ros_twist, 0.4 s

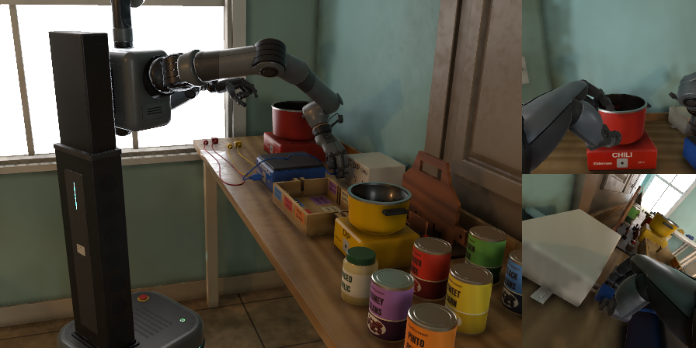R 458 -575 43, 12 -11 -99, -53 -85 3, 19, tips 16 28 123, 25 63 124, 6 63 124, -14 43 56. L 507 -132 228, 15 -75 -65, -86 23 -46, 24, tips 16 -18 124, 26 -74 125, 6 -43 75, -13 -40 66. Base. Camera -988 -1452 574, 73 61 -31, 65 -76 1

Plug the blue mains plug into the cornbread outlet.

right_twist: {linear: {x: 0.010, y: -0.007, z: -0.001}, angular: {x: 0.00, y: 0.01, z: -0.02}}
right_gripper: {position: 0.004}
right_thumb: {thumb_x: 0.000, thumb_y: 0.000, thumb_z: 0.000}
right_index: {index_x: 0.000, index_y: 0.000, index_z: 0.000}
right_middle: {middle_x: 0.000, middle_y: 0.000, middle_z: 0.000}
right_ring: {ring_x: 0.000, ring_y: 0.000, ring_z: 0.000}
left_twist: {linear: {x: 0.000, y: 0.000, z: 0.000}, angular: {x: 0.00, y: 0.00, z: 0.00}}
left_gripper: {position: 0.024}
left_thumb: {thumb_x: 0.000, thumb_y: 0.000, thumb_z: 0.000}
left_index: {index_x: 0.000, index_y: 0.000, index_z: 0.000}
left_middle: {middle_x: 0.000, middle_y: 0.000, middle_z: 0.000}
left_ring: {ring_x: 0.000, ring_y: 0.000, ring_z: 0.000}
cmd_vel: {linear: {x: 0.000, y: 0.000}, angular: {z: 0.000}}
